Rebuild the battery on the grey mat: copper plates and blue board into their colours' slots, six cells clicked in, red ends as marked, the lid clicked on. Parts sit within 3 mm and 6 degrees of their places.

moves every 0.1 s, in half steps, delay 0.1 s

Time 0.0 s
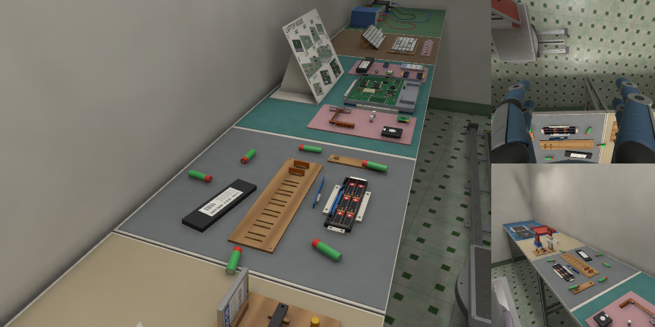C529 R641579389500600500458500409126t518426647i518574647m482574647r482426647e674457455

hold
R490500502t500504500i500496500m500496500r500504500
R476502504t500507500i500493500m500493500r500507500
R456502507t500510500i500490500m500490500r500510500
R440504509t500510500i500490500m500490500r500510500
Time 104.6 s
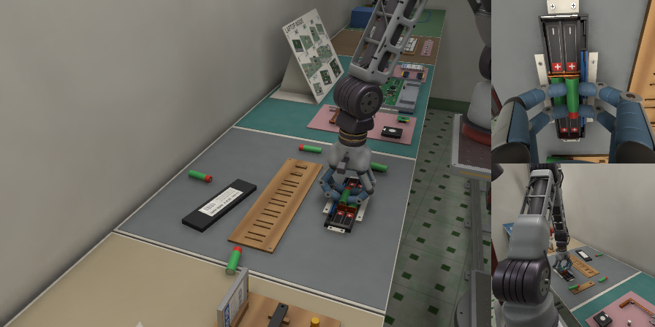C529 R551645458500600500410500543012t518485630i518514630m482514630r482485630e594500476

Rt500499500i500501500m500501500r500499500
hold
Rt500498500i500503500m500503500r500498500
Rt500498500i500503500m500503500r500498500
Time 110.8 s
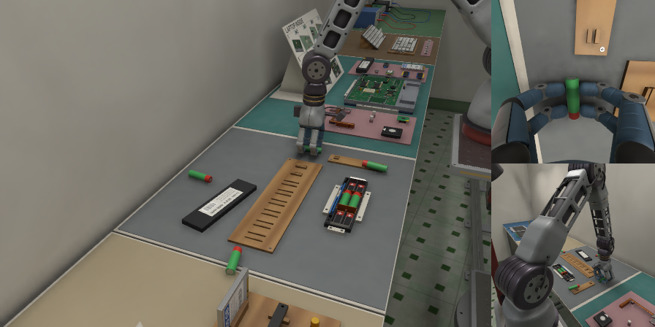C529 R541649525500600500464500407019t519482630i518517630m482517630r482483630e585503517

Rt500505500i500495500
Rt500500499i500499500m500499500
Rt500502498i500495497m500495498r500505498
Rt500506496i500490494m500490495r500510495
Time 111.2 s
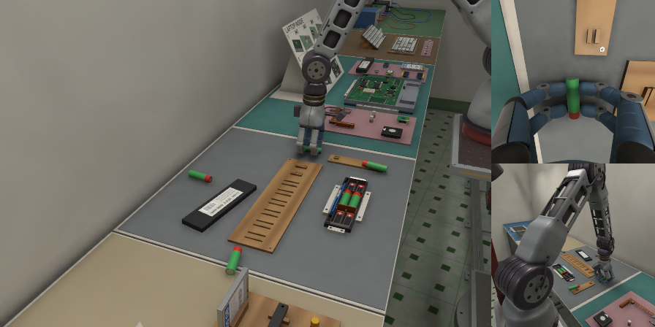C529 R541649525500600500464500407014t519485631i518515631m482518631r482482631e586503517

Rt500508496i500488493m500488494r500513494
Rt500508496m500491495r500510495
hold
hold
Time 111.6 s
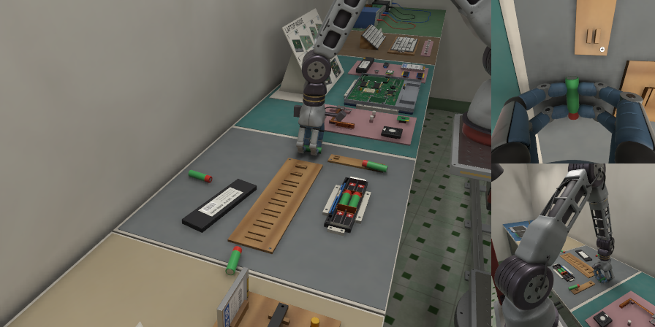C529 R541649525500600500464500407012t519486630i518514630m482514629r482485629e585503517

R500486500
R502470498500502500500
R503456492500508500500
R508456481500518500500
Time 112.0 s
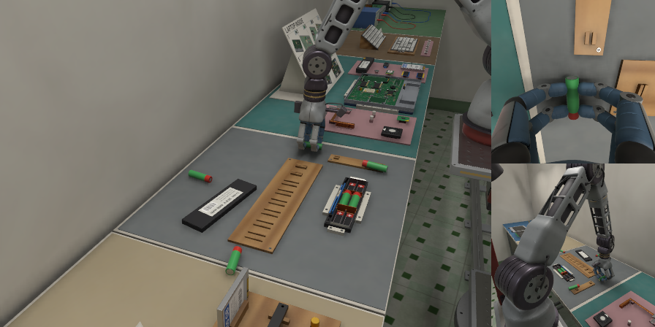C529 R541645524500600500462500407012t519486630i518514630m482514629r482485629e587501517

R520468454500542500500
R533486424500566500500
R541496402500584500500
R546498395500594500500
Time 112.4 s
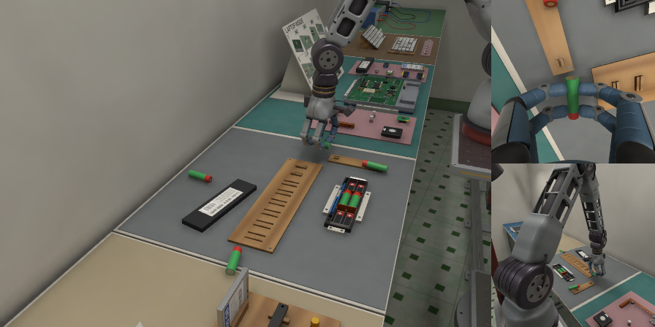C529 R546639512500600500432500427012t519486630i518514630m482514629r482485629e593495511

R546500393500596500500
R546500395500594500500
R546500395500594500500
R544500395498594500500
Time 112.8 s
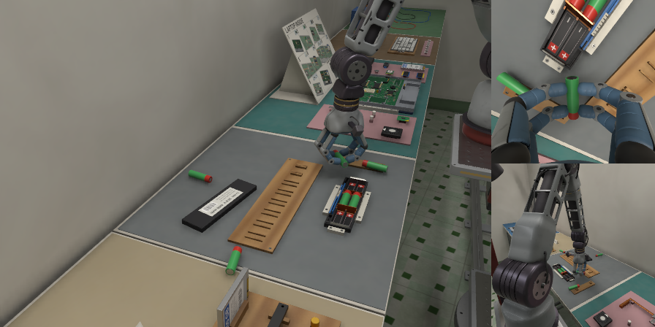C529 R556639489500600501401500488012t519486630i518514630m482514629r482485629e598492497

R537502410498582500500
R530504433498562500500
R518508460498538498500
R506512483
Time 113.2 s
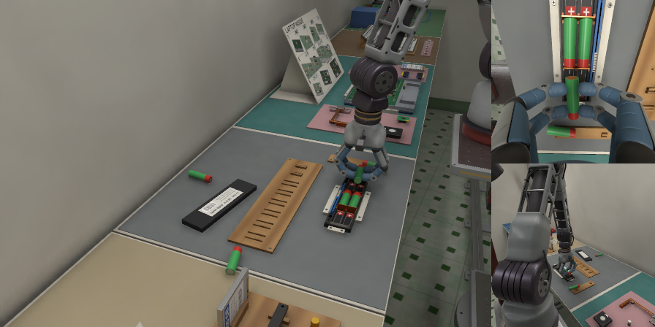C529 R563640472500600501408500540012t519486630i518514630m482514629r482485629e602491486

R500512498
R500508500500500500500
hold
hold
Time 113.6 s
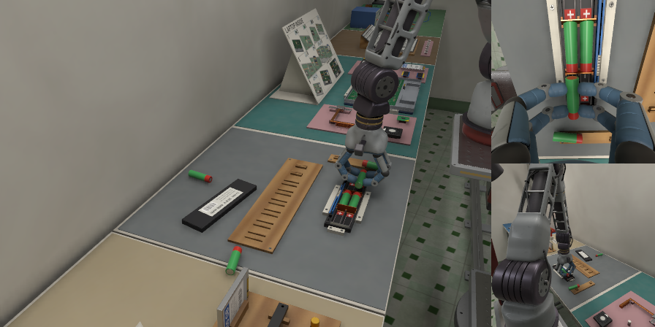C529 R563642471501600500410501543012t519486630i518514630m482514629r482485629e600493484

hold
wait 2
R500504504504500500500
R503508508506500499500
R503512506506500497500
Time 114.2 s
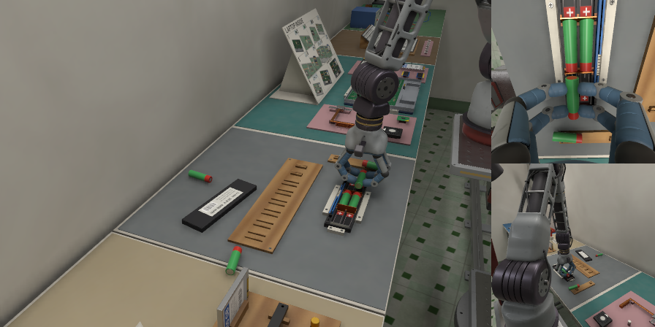C529 R563642471501600502410500543012t519486630i518514630m482514629r482485629e600493484

R500510502506500497500
R498506496
R497502494
R498506496496500502500
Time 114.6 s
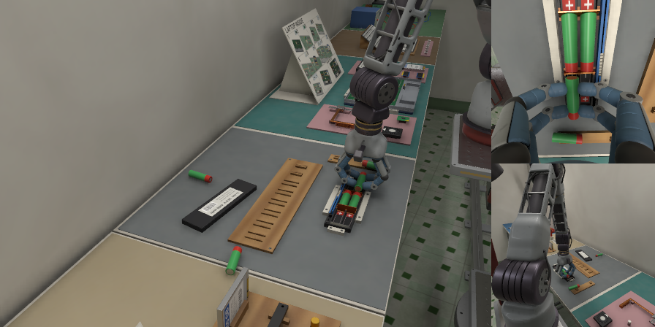C529 R564644471502600505410500543012t519486630i518514630m482514629r482485629e598495482

R500508500492500505500
R500508502492500503500
R500506502
R500504500498500500500
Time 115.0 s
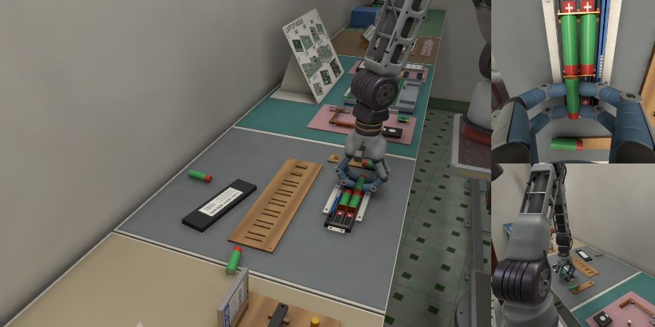C529 R563646471500600501410500543012t519486630i518514630m482514629r482485629e597495483

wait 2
Rt500505497i500491495m500493496r500507496
Rt500502499i500497499m500497499r500503499
Rt500499500i500501500m500501500r500499500
hold
